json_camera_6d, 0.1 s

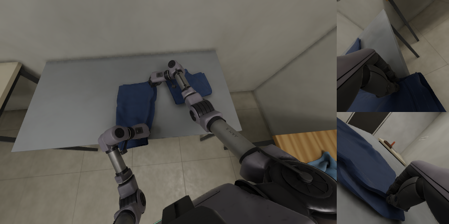R -116 -190 812, -43 26 87, -90 -6 -43, 0, tips 14 38 125, 21 50 125, 5 49 126, -11 47 121, -28 48 110. L -145 142 691, -8 26 96, -96 23 -14, 0, tips 14 -38 125, 21 -52 126, 5 -52 128, -11 -47 122, -28 -48 109. Base. Head -25 69. Camera 725, 0 -36 -93
{"right": {"position": [-0.116, -0.190, 0.812], "rotation": [0.061, 0.964, -0.258, -0.901, -0.057, -0.429], "gripper": 0.000, "thumb": [0.014, 0.038, 0.125], "index": [0.021, 0.050, 0.125], "middle": [0.005, 0.049, 0.126], "ring": [-0.011, 0.047, 0.121], "little": [-0.028, 0.048, 0.110]}, "left": {"position": [-0.145, 0.142, 0.691], "rotation": [0.261, 0.937, -0.232, -0.962, 0.232, -0.143], "gripper": 0.000, "thumb": [0.014, -0.038, 0.125], "index": [0.021, -0.052, 0.126], "middle": [0.005, -0.052, 0.128], "ring": [-0.011, -0.047, 0.122], "little": [-0.028, -0.048, 0.109]}, "base": [0.000, 0.000, 0.000], "head": [-0.436, 1.199]}

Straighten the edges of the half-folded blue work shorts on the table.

{"right": {"position": [-0.108, -0.190, 0.811], "rotation": [0.053, 0.967, -0.250, -0.901, -0.061, -0.429], "gripper": 0.000, "thumb": [0.019, 0.071, 0.109], "index": [0.019, 0.031, 0.117], "middle": [0.005, 0.038, 0.120], "ring": [-0.010, 0.047, 0.121], "little": [-0.029, 0.049, 0.110]}, "left": {"position": [-0.144, 0.141, 0.691], "rotation": [0.261, 0.937, -0.231, -0.962, 0.232, -0.143], "gripper": 0.000, "thumb": [0.019, -0.073, 0.108], "index": [0.020, -0.034, 0.118], "middle": [0.005, -0.038, 0.120], "ring": [-0.011, -0.047, 0.122], "little": [-0.028, -0.049, 0.109]}, "base": [0.000, 0.000, 0.000], "head": [-0.435, 1.199]}
